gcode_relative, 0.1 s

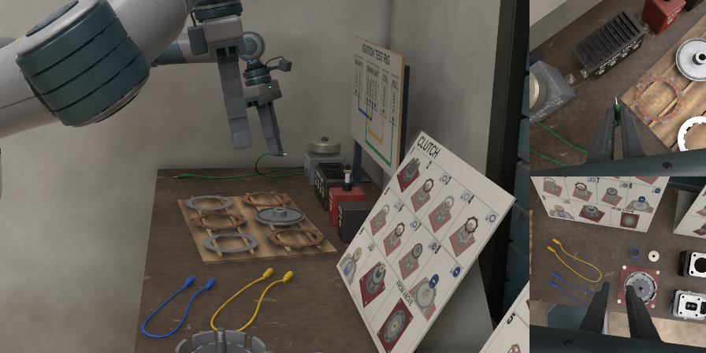R 476 -348 329, 17 -3 -99, -16 -99 0, 28. L 750 432 116, 21 -17 -96, -62 -79 1, 11. Base. Camera 232 -1372 561, 25 93 -26, 97 -26 1

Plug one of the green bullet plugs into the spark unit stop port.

T2 G91 G1 X11.0 Y-6.2 Z-13.9 A-0.2 B-0.1 C5.7 S0.0
